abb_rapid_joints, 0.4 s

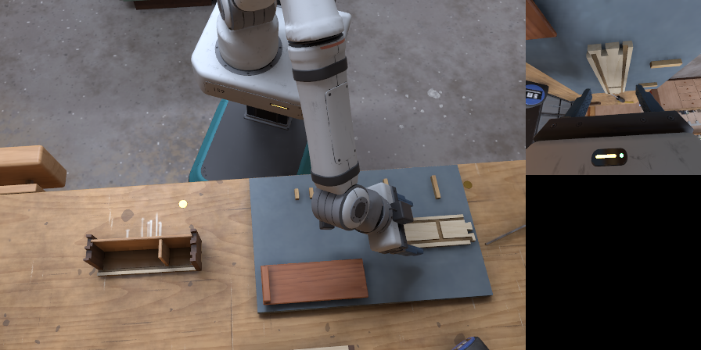R joints -35 32 107 63 50 -122, 426 442 67, -26 65 -71, -93 -37 0, 81. Torso joints 465. Camera 745 256 869, -39 -13 -91, -30 95 0
MoveAbsJ [-34.9,31.5,106.5,62.5,50.3,-122.4], vmax, fine, tool0;
g_MoveTo 81.1;
Set_torso [464.9];

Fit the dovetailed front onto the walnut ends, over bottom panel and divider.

MoveAbsJ [-36.7,34.0,106.4,65.1,48.3,-124.4], vmax, fine, tool0;
